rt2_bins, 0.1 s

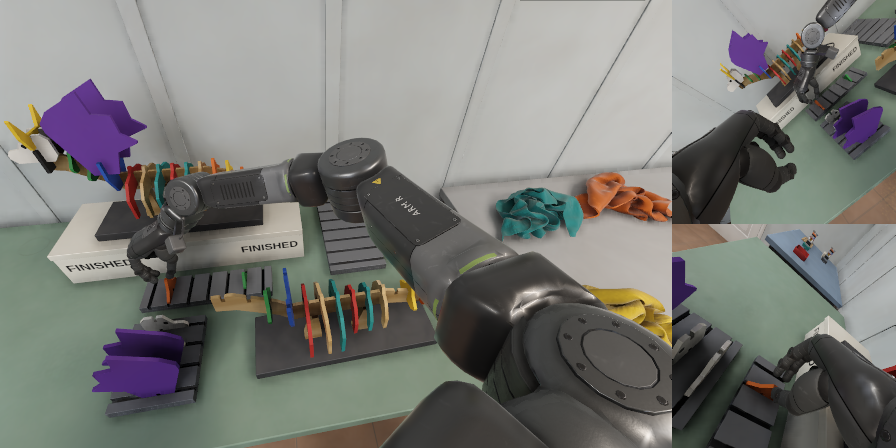R 613 -43 877, 2 5 -100, 50 86 6, 13, tips 15 33 125, 24 61 126, 6 61 125, -10 40 66, -21 39 59. L 447 204 1102, 5 -4 -100, -76 64 -6, 12, tips 15 -33 124, 24 -60 126, 6 -60 125, -10 -40 66, -22 -39 59. Base. Head -40 41. Camera 71 -53 1406, 55 -49 -68, -65 -76 2

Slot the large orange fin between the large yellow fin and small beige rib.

0 127 127 128 128 128 128 221 128 128 128 128 128 128 128 128 128 128 128 128 128 128 128 128 128 128 128 128 128 222 128 128 128 128 128 128 128 128 128 128 128 128 128 128 128 128 128 128 128 128
